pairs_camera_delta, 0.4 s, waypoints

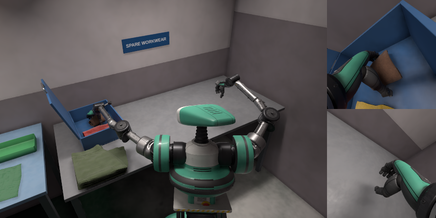R 417 -111 1598, 0 76 65, -26 -63 73, 43, tips 15 18 124, 21 76 125, 4 76 125, -12 76 122, -28 78 109. L -525 91 1687, -2 81 58, 73 41 -55, 96, tips 15 17 120, 21 -111 121, 4 -112 122, -12 -112 119, -28 -109 99. Base. Camera 1003, -4 -84 -55

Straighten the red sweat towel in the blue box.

R: position x=+0 y=+0 z=+0 thumb thumb_x=+0 thumb_y=+0 thumb_z=+0 index index_x=+0 index_y=+0 index_z=+0 middle middle_x=+0 middle_y=+1 middle_z=+0 ring ring_x=-1 ring_y=+0 ring_z=+0 little little_x=+0 little_y=-1 little_z=+0 | L: position x=+1 y=+0 z=-1 rotation rx=-0.4 ry=+0.4 rz=-0.4 thumb thumb_x=+0 thumb_y=+0 thumb_z=-1 index index_x=+0 index_y=+0 index_z=+0 middle middle_x=+0 middle_y=+0 middle_z=+1 ring ring_x=+0 ring_y=+0 ring_z=+0 little little_x=+0 little_y=+0 little_z=+1 | base forward=+0 left=+0 turn_left=+0.0
